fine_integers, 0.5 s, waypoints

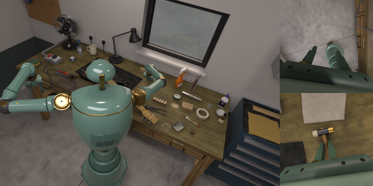R 574 -502 24, 19 -18 -97, -60 -80 3, 12. L 329 471 206, 0 0 -100, 39 -92 0, 60. Base. Camera -776 34 1225, 68 -23 -69, -21 -97 12
57433,-50183,2404,28593,-9467,3641,1224,32937,47089,20555,30764,6188,21,6003,0,0,0

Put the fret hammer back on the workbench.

57434,-50224,1959,28597,-9582,3519,0,32978,47159,20555,30745,6200,234,6003,12,-33,11
